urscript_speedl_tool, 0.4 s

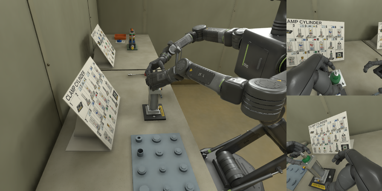R 88 469 971, 8 52 -85, -100 0 -9, 60, tips 15 10 125, 24 84 125, 7 85 125, -9 40 66, -21 39 59. L 67 435 818, -4 75 66, 100 -2 8, 29, tips 15 -16 124, 15 -77 125, 7 -43 74, -10 -40 66, -21 -39 59. Base. Camera 614, 1 53 85, 100 -2 0

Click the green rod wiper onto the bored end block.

speedl(in_tool([0.000, 0.000, 0.000, 0.00, 0.00, 0.00]), a=5) # right
rq_move(96) # right
set_thumb([0.000, 0.000, 0.000]) # right
set_index([0.000, 0.000, 0.000]) # right
set_middle([0.000, 0.000, 0.000]) # right
set_ring([0.000, 0.000, 0.000]) # right
set_little([0.000, 0.000, 0.000]) # right
speedl(in_tool([0.007, 0.002, -0.010, -0.02, 0.01, -0.02]), a=5) # left
rq_move(182) # left
set_thumb([0.000, -0.008, 0.000]) # left
set_index([0.000, 0.008, 0.000]) # left
set_middle([0.000, 0.000, 0.000]) # left
set_ring([0.000, 0.000, 0.000]) # left
set_little([0.000, 0.000, 0.000]) # left
set_base([0.000, 0.000, 0.000])
